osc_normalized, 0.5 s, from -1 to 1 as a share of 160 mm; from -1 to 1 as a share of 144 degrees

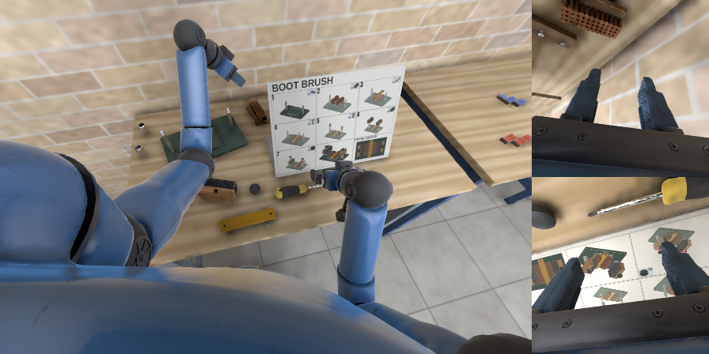R 469 -70 93, 60 22 -77, -35 94 0, 94. L 706 311 179, 56 -24 -80, 52 85 11, 46. Base. Head 17 59. Camera 95 20 635, 49 15 -86, 29 -96 0

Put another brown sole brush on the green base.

[0.000, 0.000, 0.000, 0.000, 0.000, 0.000, -1.00, 0.033, -0.080, -0.082, -0.035, 0.079, 0.103, -0.33, 0.000, 0.000, 0.000, 0.000, 0.000]
